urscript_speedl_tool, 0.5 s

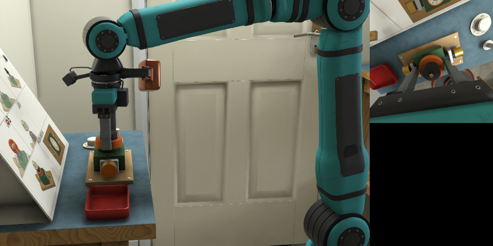R -169 392 1147, 0 100 0, 1 0 100, 68. Camera 1344, 0 30 95, 100 0 0

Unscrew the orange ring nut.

speedl(in_tool([0.001, 0.000, 0.001, 0.01, 0.00, 1.63]), a=5)
rq_move(98)
